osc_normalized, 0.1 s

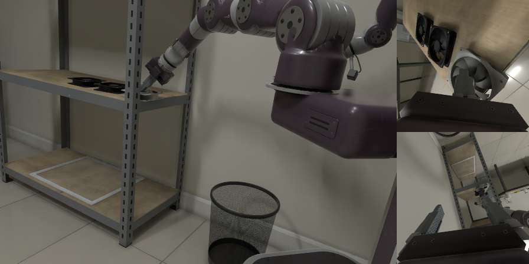R 424 -52 774, 61 58 -54, -63 77 12, 94. L 716 418 637, 41 54 -73, -33 -66 -67, 0. Camera -407 522 794, 92 -28 -27, -26 -96 11

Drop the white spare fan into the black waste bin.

[0.000, 0.000, 0.000, 0.000, 0.000, 0.000, -1.00, 0.016, -0.051, -0.004, -0.007, -0.022, -0.034, 1.00]
